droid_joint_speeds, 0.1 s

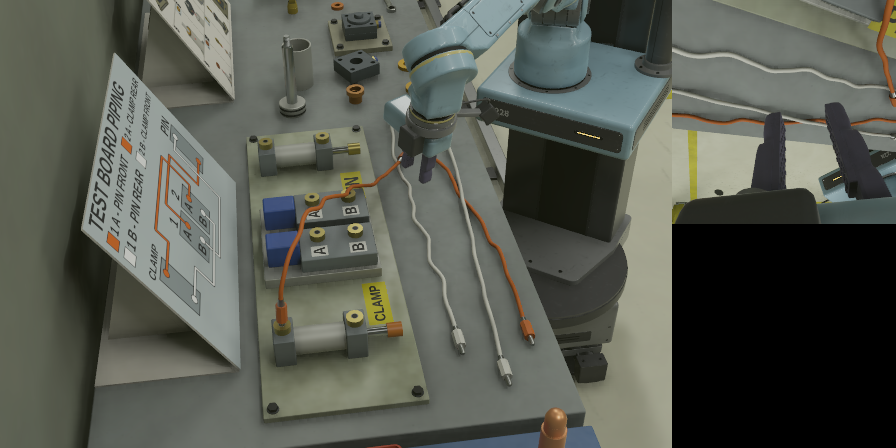R joints -17 56 -30 43 -17 106 -15, 723 51 133, -5 -14 -99, -37 -92 15, 29. Torso joints 457. Base. Camera 1678 540 909, -64 -44 -63, -53 85 -5

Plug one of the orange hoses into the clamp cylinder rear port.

[0.09, -0.07, 0.14, 0.38, -0.62, 0.68, -1.11, 0.60, 0.000, 0.000, 0.000, 0.00]
